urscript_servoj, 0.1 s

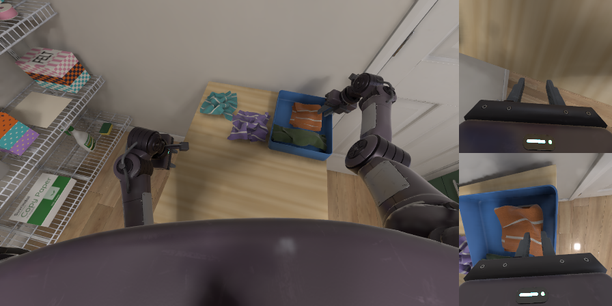R joints 48 20 31 31 -33 -74 12, 658 -443 819, 26 22 -94, -22 -93 -28, 22. L joints -8 -9 8 115 -30 -93 -77, 446 194 832, 25 -7 -97, -96 10 -25, 45. Torso joints 751. Base. Camera 121 -5 1444, 49 -2 -87, -4 -100 0
servoj([0.8421, 0.3465, 0.5452, 0.5497, -0.5713, -1.2987, 0.2062]) # right
rq_move(204) # right
servoj([-0.1376, -0.1650, 0.1475, 2.0085, -0.5190, -1.6154, -1.3484]) # left
rq_move(151) # left
set_torso([0.751])
set_base([0.000, 0.000, 0.0000])

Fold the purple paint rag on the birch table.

servoj([0.7988, 0.3054, 0.5222, 0.7169, -0.6022, -1.3970, 0.2923]) # right
servoj([-0.1375, -0.1655, 0.1485, 2.0085, -0.5192, -1.6152, -1.3492]) # left
